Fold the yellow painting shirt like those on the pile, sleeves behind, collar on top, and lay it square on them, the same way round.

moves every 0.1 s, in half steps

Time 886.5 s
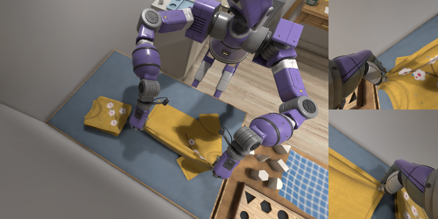C566 R473677303498600498451497413000t516535624i522549625m504547625r488547622e481612399 L555677256498600498549503587000t515465625i521450625m504451626r488453622e636637311

hold
hold
R499496498 L500496500497500500500
R499490498497500500500 L500490500
R497480497496500501500 L500482497498500501500
R496472495496500501500 L499474496497500503500
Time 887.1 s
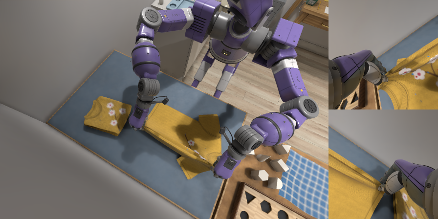C566 R473674302498600496451495413000t516535624i522549625m504547625r488547622e481611399 L555674256498600496549504587000t515465625i521450625m504451626r488453622e637636310

R496462493494500502500 L496462493494500502500e503482500
R496454493494500505500 L495454491493500504500e503478500
R494448490491500505500 L494448490491500505500e503476500
R492444488491500505500 L495442488490500506500
R491442487491500505500 L494442487488500505500
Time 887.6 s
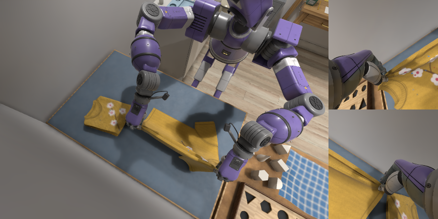C566 R471662300494599489451488413000t516535624i522549625m504547625r488547622e482607401 L554662253494599489549512587000t515465625i521450625m504451626r488453622e637630310

R492440485490500506500 L492442485488500505500
R490442485487500506500 L491442484490500506500
R490444485487500506500 L491444484490500506500
R488442484488500508500 L490442482488500508500
R489446481488500508500e505494496 L490446482487500506500
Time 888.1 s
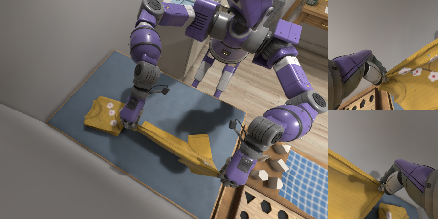C566 R468645295488597478453475416000t516535624i522549625m504547625r488547622e483602402 L551645248488597478547525584000t515465625i521450626m504450626r488453622e635626310

R489444478488500508500 L490446479485500508500
R487448479488500508500 L487446479485500508500e487478501
R489446478485500508500 L487446476487500509500i497527485e489478502
R487446476485500508500 L487446476487500509500
R486450475485500508500e502512487 L486452475487500506500
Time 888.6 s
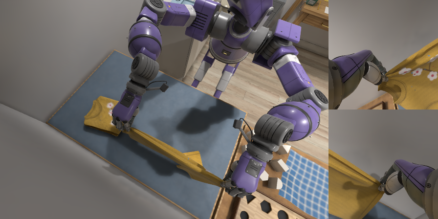C566 R465630288481592466455461419000t516536624i522549625m504547626r488547622e485600400 L548631242481592466545539580000t515465625i521449626m504450626r488453622e631621311

R486450472485500508500e494540481 L485450473485500508500
R484464479488500508500e489560478 L485458476488500508500
R488480489e491548484 L489464478490500506500
L490470482490500506500
L494480490
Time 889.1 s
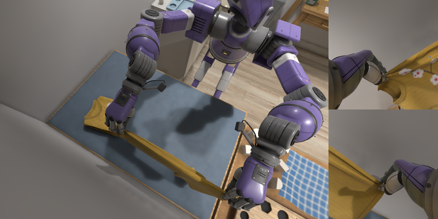C566 R462623284478589460457455422000t516536624i522549625m504548626r488547622e484610396 L544620236476587457543549576000t515465625i521449626m504450626r488453622e626617311

hold
hold
hold
hold
hold
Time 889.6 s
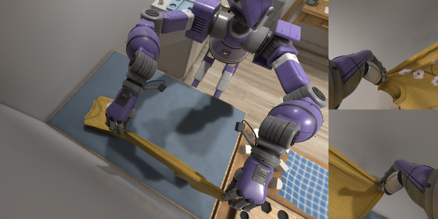C566 R462624284478589460457454422000t516536624i522549625m504548626r488547622e484610396 L544620235476587457543549576000t515465625i521449626m504450626r488453622e626617311

hold
hold
hold
hold
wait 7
R500496500498502501500 L500496497497500500500
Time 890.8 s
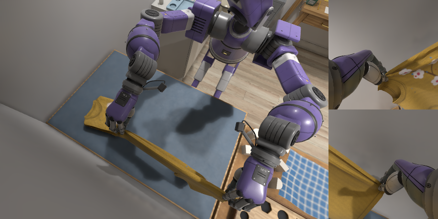C566 R462624284478589460457454422000t516536624i522549625m504548626r488547622e484610396 L544620235476587457543549576000t515465625i521449626m504450626r488453622e626617311

R500492500494502502500 L500492497496500501500
R499484498491500505500 L499484496493500504500
R496480498490500506500 L496478493490500506500
R497474497485500508500 L494474490488500508500
R498472494484500509500 L491474487488500508500
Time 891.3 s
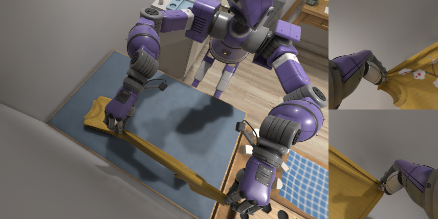C566 R462619283474584453458446427000t516536624i522549625m504548626r488547622e483609397 L543616234473583451541556572000t515464625i521449626m504450627r488453622e626617311

R496470493482500510500 L491472484487500506500
R496472493482500510500 L491472484485500508500
R495474491484500509500 L490474482487500509500
R495474488485500510500 L489476481488500508500
R495478488487500509500 L489480481490498506500
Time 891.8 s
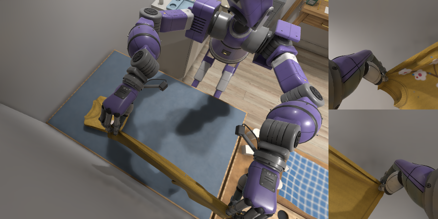C566 R460611280467573441464432436000t516536624i522550625m504548626r488547622e483610398 L540608229467575442537567565000t515464625i521449626m504450627r488453622e622617312

R495482491490500506500 L488482484491498505500
R496486493493500504500t506545474 L492488488494500502500
R498490494494500502500 L496492493496500501500
L499498496
L499500498498500501500
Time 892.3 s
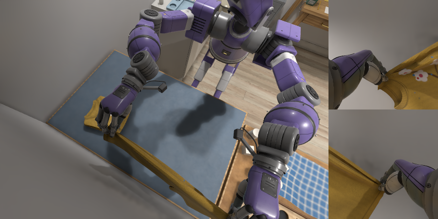C566 R460608278464568436466427441000t516536624i522550626m504548626r488547622e483611397 L538605226466571438535570562000t515464625i521449626m504450627r488453622e619616313

hold
hold
hold
hold
hold
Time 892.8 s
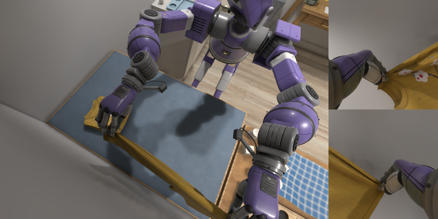C566 R459608278464568436466427441000t516536624i522550626m504548626r488547622e483611397 L538605225466571438534571562000t515464625i521449626m504450627r488453622e619616312

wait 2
R500502500 L500502500
R500508500 L500508500
R500516500 L500516500
R500522500 L501522502
R501528502502500499500 L503530503
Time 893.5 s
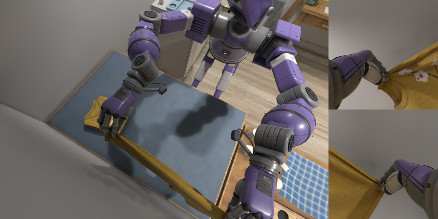C566 R460611278464568436466427440000t516536624i522550626m504548626r488547622e482612397 L538609226466571438534571562000t515464625i521449626m504450627r488453622e620618312

R500532503504500499500 L505536506500502500500e524518495
R501532504506500498500 L508540515503502500500e532516494
R502530506506500498500 L513538521e533520492
R504524510505500496500 L516534531504500499500
R504518510505500496500 L520524535505500496500
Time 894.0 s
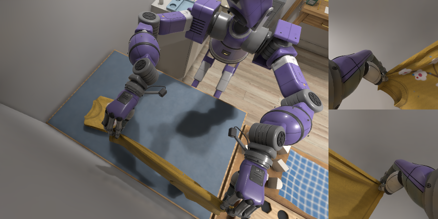C566 R460619280466572439465430437000t516536624i522550626m504548626r488547622e481615399 L541618230466572439535570563000t515464625i521449626m504450627r488453622e628624310

R506516510506498498500 L522518537505500496500
R506516510506496498500 L523520538506498498500
R506518510503494497500 L523520538506498498500
R505520512503494497500 L521518540505498496500
R506522510506494498500 L521520540505498496500
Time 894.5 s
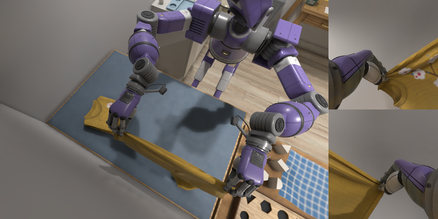C566 R462624283470575442466434433000t516536624i522550626m504548626r488547622e479615402 L547624242469575442536566566000t515464625i521449626m504450627r488453622e638627310

R508520512506496498500 L522522537506498498500
R511522512503496497500 L520524535506496498500e527504503
R511526512503494497500e492514512 L519526534506496498500e524502503
R509528513506494498500e492516512 L519528534506498498500e524506503
R509528513506494498500e493512514 L520530535505498496500e528510505
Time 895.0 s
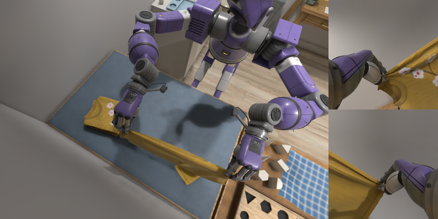C566 R465631286474579444467438428000t516536624i522550626m504548626r488547622e477618405 L553631252472579445535562570000t515464625i521449626m504450627r488453622e646629311

R513528515504496499500 L520528535505498496500
R510528518504496499500 L519528534506498498500
R511532519506496498500 L518530532507498496500
R513530521507496496500 L518530532507498496500
R514530522507498496500 L520532533507500496500
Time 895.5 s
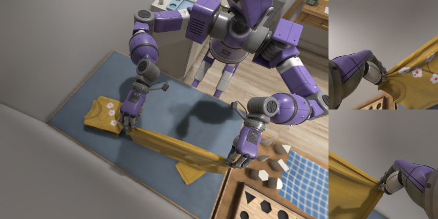C566 R468638291478581446469442425000t516536624i522550626m504548626r488547622e475620410 L557638260475582448536558573000t515464625i521449626m504450627r488453622e652632313

R515530524507498496500 L520530533507500496500
R515532527507498496500 L518530532507498496500
R515532527507496496500 L518532532507498496500e518502505
R515532527507498496500 L516532531507498496500
R518532527509498498500 L518532530507498496500
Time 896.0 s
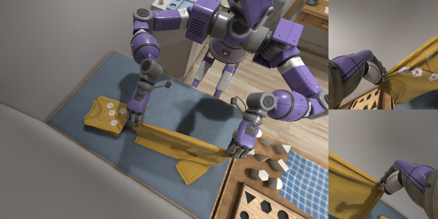C566 R472648299481586452468449420000t516536624i522550626m504548626r488547622e473621415 L563648270478586453536551578000t515464625i521449626m504450627r488453622e657634314

R517532528507498499500 L518534530507500496500
R518534530507498496500 L519534531507500496500
R518534530507498496500 L516534531507500496500
R518534530507498496500 L516534531507500496500
R517534528509500498500e496514514 L517534528507500496500
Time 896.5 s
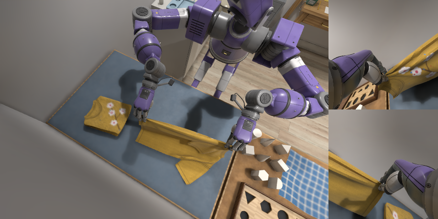C566 R477657307484589457469455417000t516536624i522550626m504548626r488547622e472623420 L568657278481589459538545581000t515464625i521449626m504450627r488453622e661637316

R517536528509500498500 L518534527507500496500
R517536528507500496500 L515536527509500495500e512502505
R517534528507500496500 L514536525507500496500
R517536528507500496500e498496515 L514534525507500496500
R515536527506500498500e499494511 L514536525507500496500
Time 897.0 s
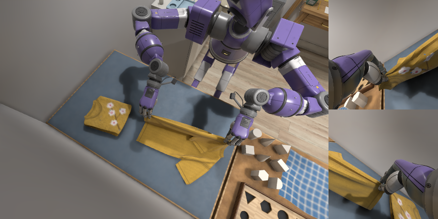C566 R482667315487592463467461414000t516536624i522550626m504548626r488547622e471626424 L572667286484592465539539583000t515464625i521449626m504450627r488453622e665639318

R515536529507500499500e498504515 L515536524507500496500
R515536529509500498500e498508515 L514536522507500496500
R515536529507498496500e499508511 L513536524507500496500
R515534529507500496500e499500511 L513536524507500496500
R516536531507500496500e499496511 L515536524507500496500
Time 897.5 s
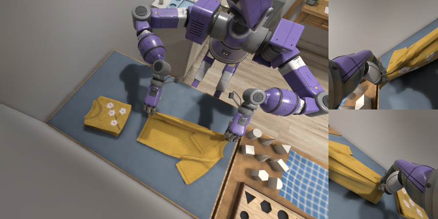C566 R486676323489595470466468412000t516536624i522550626m504548626r488547622e470627428 L575677292487595471540532586000t515464625i521449626m504450627r488453622e667642319

R515532529509500498500 L515532524507500496500
R515534529509500498500 L515534527510500496500
R516534531509500498500 L514532525510500496500
R518534532510500496500 L515534527509500495500
R518530530509500495500 L515530527509500495500
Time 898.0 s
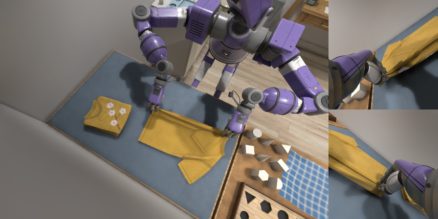C566 R490685331491597477466476409000t516536624i522550626m504548626r488547622e470627431 L579686300490597479541524588000t515464625i521449626m504450627r488453622e670644321

R518526530509500495500 L517528528509500495500
R516522531510500496500 L515522527509500495500
R515516527509500498500 L513514524507500496500
R510510521506498498500 L510508518506500498500
R508506515506498498500 L508506512504500499500e504492502
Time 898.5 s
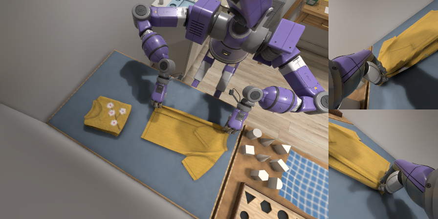C566 R494690339494598484466483408000t516536624i522550626m504548626r488547622e470628434 L583690306493599485542517589000t515464625i521449626m504450627r488453622e672645322

R505504509504500499500 L504504507504500499500
L503502503
hold
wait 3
L501500502
R501500502502500499500t505538480i497479489m501491494r499504500 Lt505462480i498521489m501511493r499496500
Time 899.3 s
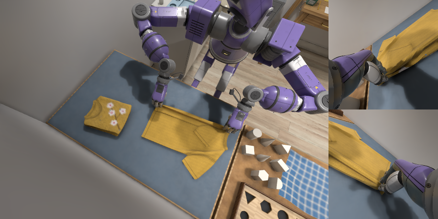C566 R495690339494599485465484408000t516536624i522550626m504548626r488547622e470628434 L583690307493599486542515590000t515464625i521449626m504450627r488453622e672644323

R501500504t501514494i499501499m499509499r499515501 L501500504503500497500t501486493i499501497m499494498r499485501
R501500504503500500500t499489500i499518501m498522500r499524501 L501500504t500511500i500482501m498482500r499476500
R501502504504500499500t499481500i499522500m498521500r499524500 L501500504504500499500t499518500i500479500m498480499r499476501
R502502506t499477501i499523498m498519499r501514499 L501502504504500499500t499523501i500477499m498480499r501486499
R502500506502500499500t500488500i500512498m499510499r501506499 L503502503503498497500t499512500i500489499m499490499r501493499
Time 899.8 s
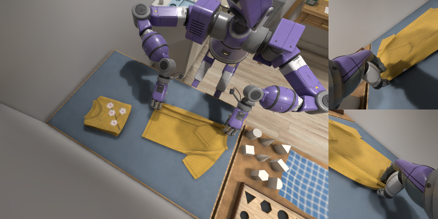C566 R495691341495599488465487407035t515521624i521572626m505571625r486574622e470627434 L584691308495599489542512590036t515479624i521428626m505428625r486426623e672644322

R501500504502500499500t500497500i500503499m499504500 L501500504503498497500t500503500i500497500r501498499
R501502504504500499500 L501500504506500498500
R501502504504500499500i500498501 L501500504m500501500
R503500503 L501502504503500497500
R502500506502500499500 L502502506503500497500
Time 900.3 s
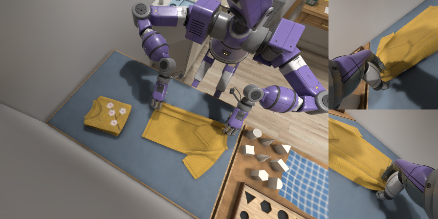C566 R496691342496599490465489407042t515518624i521575625m504575625r487576622e470627434 L584691309497600493542508591042t515482624i521425626m504425625r487424622e671644322

R501502504503500497500 L501500504504500499500
hold
R500500500 L500500500502500499500
hold
hold
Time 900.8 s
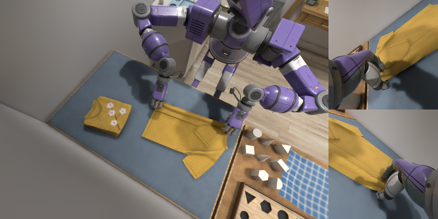C566 R496691343497600491465491407042t515518624i521575626m504575625r487576622e470627434 L585691310498600495542506591042t515482624i521425626m504425625r487424622e671644322

R501496502 L500496500
R501490502503500500500 L501490502502500499500
R501480502 L501482502504500499500
R501470502503500500500 L500472503504500499500
R501462502504500499500 L500464500504500499500
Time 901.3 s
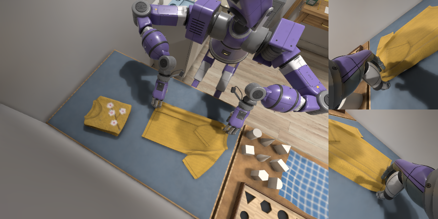C566 R496687343497600493465492407042t515518624i521575626m504575625r487576622e470625435 L585687310499600497542503591042t515482624i521425626m504425625r487424622e671642321

R500458500504500499500e501486502 L500460500
R500458497506500498500e499488498 L499458496503500497500
R498458494506500498500 L498456494503500497500
R495458488504500499500 L494458490502498499500
R494462484504500499500 L494462484
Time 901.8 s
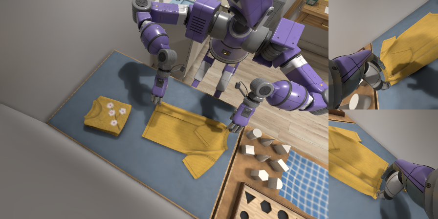C566 R496676342499600497465497406042t515518624i521575626m504575625r487576622e471620434 L584676309500600499541501591042t515482624i521425626m504425625r487424622e669637320

R494466481504500499500 L494466484502498499500
R493470482504500499500 L494472484
R495480488 L495480488500498500500
R496488493 L498488491500498500500
L499494496
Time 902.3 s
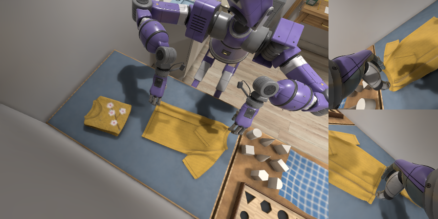C566 R494669339500600500465500406042t515518624i521575626m504575625r487576622e471617430 L583670305500600500540500592042t515482624i521425626m504425625r487424622e667635318

hold
hold
R500500497t500503500i500497500m500497500r500497500 L496500495t500497500i500503500m500502500r500503500
R498500494t500505500i500494500m500495500r500494500 L492500491t500495500i500506500m500505500r500505500
R494502487 L487502482i500506500r500505500
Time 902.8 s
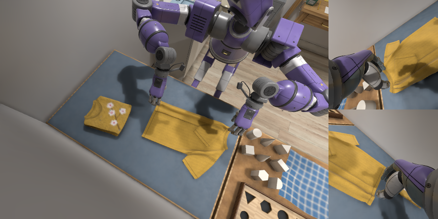C566 R494669337499600500465500406035t515521624i521571626m504572625r487571622e471616430 L582669304500600500540500592035t515479624i521429626m504428625r487428622e666635318

R491502481t500504500m500496500 L479502473t500496500m500504500r500504500
R489502475t500503500i500497500m500499500 L471502464500498500500t500496499i500503499m500501500r500502500e474498488
R485502471t501512497i500492498m500496499 L465502454t501487497i500508498m500503499e470496487
R484502466t500501500i500499500m500499500 L460502448t500499500i500501500m500501500
R483504462i500503500 L456502443498498501500t500494499i500503500m500503500
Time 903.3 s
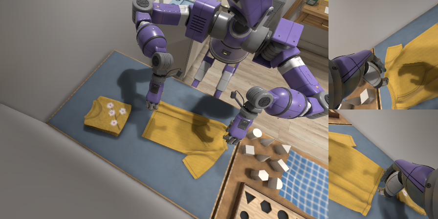C566 R490670330500600500465500406023t516528623i521565625m504568625r487570622e472616424 L573670292501600501539499592022t516471623i521435625m504432625r487431622e658635315

R481506460499502498500 L454504444t499506502i500496501m500499501
R480506459 L453506443
R482506458e507506465 L453508443
R483508459e507510465 L455510446498498501500e455502491
R483510459 L454510444i500499500e451498492
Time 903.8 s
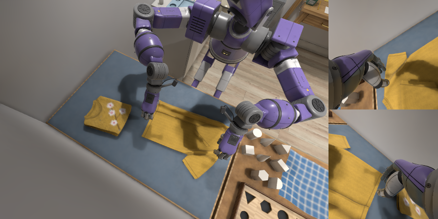C566 R485672318500600500464501407028t515525624i521569625m504568625r487570622e474617415 L561672277500600501537499593028t515475625i521432625m504431625r487431622e645636311

R483510459 L454510444498498501500e449498494
R483512456 L453512446
R483514454 L451514444
R483520456 L451518447
R484526458 L452524449498498501500
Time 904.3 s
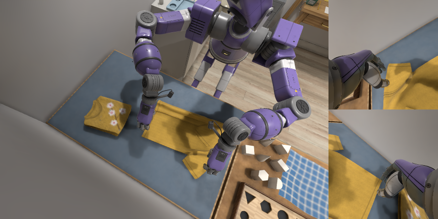C566 R481676307501600500464500407028t515525624i521569625m504568625r487570622e477619405 L548676262500600501537499593029t515475625i521431625m504431625r487431622e630637310

R484532458 L454532453
R486540459 L458540457
R488546468 L467546465
R493548477 L478548474
R497544487 L487546485
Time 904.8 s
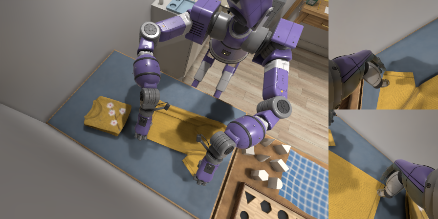C566 R478687298501600500464500407028t515525624i521569625m504568625r487570622e481624395 L539687253500600501536499593029t515475625i521431625m504431625r487431622e615641313

R498538494 L493540492
R499526498 L499528496
R500516500 L502516499
R500508500
hold
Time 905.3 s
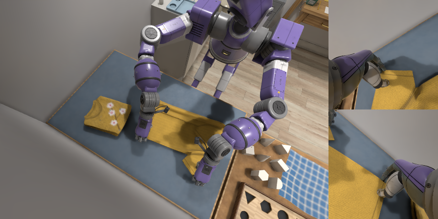C566 R478692298500600500464500407028t515525624i521569625m504568625r487570622e482627394 L539692252500600500536500593029t515475625i521431625m504431625r487431622e613644314

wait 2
R500504500 L500504500
Rm501501500 L500506500
R500506500 L500506500
R500506500 L500506500
R500506500 L500508500
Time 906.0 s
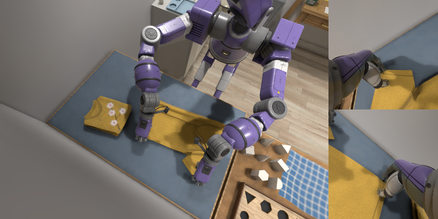C566 R478694298500600500464500407029t515525624i521569625m505569625r487570622e482628394 L539693252500600500536500593029t515475625i521431625m504431625r487431622e613644314

R500508500m499500500 L500508500
R500508500
R500510500 L500510500
hold
Lt501499499
R499508498t500499500 L500508500
Li501500500
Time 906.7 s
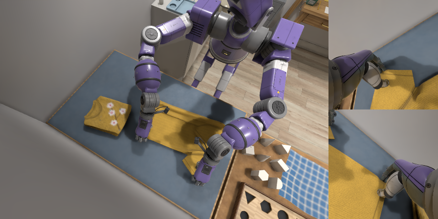C566 R478694298500600500464500407029t515525624i521569625m504569625r487570622e482628393 L539694252499600500536500593029t515475624i521431625m504431625r487431622e613644314

hold
Rt500503500i500499500m500499500r500495500 L500508500
Rt501508498i500496499m500498499 Lr500502500
Rt501513497i500493499m500496499 Lt500496500i500502500m500501500r500506500
Rr500498500 Lt501492498i499505499m500503499
Lt501490498i499505499
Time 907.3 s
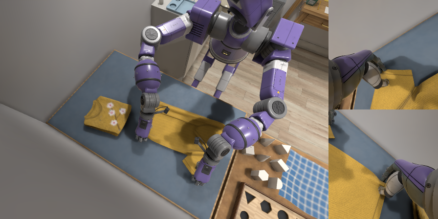C566 R478694298500600500464500407017t516533622i521564624m504566624r487565622e482628393 L539694252499600500536501593026t515473624i521432625m504432625r487435622e613645314

Rt500501501i500499500r500498500 Lt500494499r500502500
Rt500497502i500501501r500497500 Lt500500501i500501500
Rt499496502m500500501 Lt500503501r500502500
Rm500499500r500498500 Lt500503501m500501501
Rm500499500r500498500 Lt500503501
Rm500499500 Li500500501r500501500
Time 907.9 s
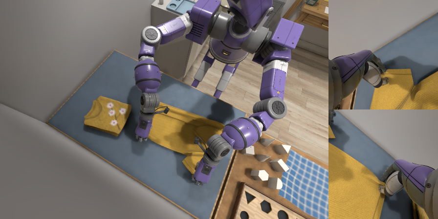C566 R478694297500600500464500407013t516535623i521563625m504564624r487560622e482628393 L539694252499600500536501593018t516469623i521436624m504435625r487439622e613645314

Rt500506499i500495499m500496500 Lt500492498i500505499m500503499r500501500
R500508503t502520492i500487495m501492498 Lt502477492i500514496m500508498
Rt504534482i499478491m501488495r500499500 Lt504464481i499522491m501512495r500502500
Rt505532481i499480491m501488495r500497500 L500508500t505469482i499520492m501512496r500502500
R499506498 Lt504478487i499517492m500508497r500503500
